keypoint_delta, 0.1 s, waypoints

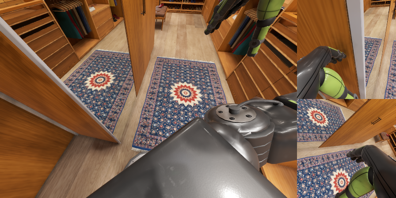R 193 106 257, 8 99 10, -48 -5 87, 96, tips 15 -12 123, 21 106 124, 4 106 125, -13 107 122, -28 104 102. L -375 107 228, 32 86 39, 53 17 -83, 96, tips 15 12 123, 21 -106 124, 4 -106 125, -13 -107 122, -28 -104 102. Camera 1337, 0 81 59, 100 0 0

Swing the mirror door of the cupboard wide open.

R500501501 L501500503
